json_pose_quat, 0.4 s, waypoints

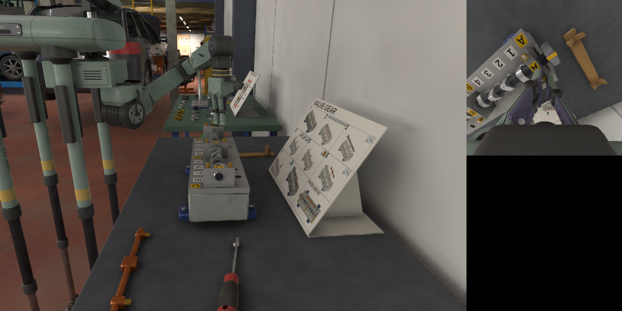R 566 -31 179, 0 0 -100, 58 82 0, 6. Base. Camera 525 -1101 418, 8 94 -33, 100 -8 2
{"arm": {"position": [0.566, -0.031, 0.179], "rotation": [0.001, 0.302, 0.953, 0.000], "gripper": 0.006}, "base": [0.000, 0.000, 0.000]}

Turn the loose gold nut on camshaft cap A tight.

{"arm": {"position": [0.567, -0.031, 0.179], "rotation": [0.000, 0.699, 0.715, 0.000], "gripper": 0.000}}
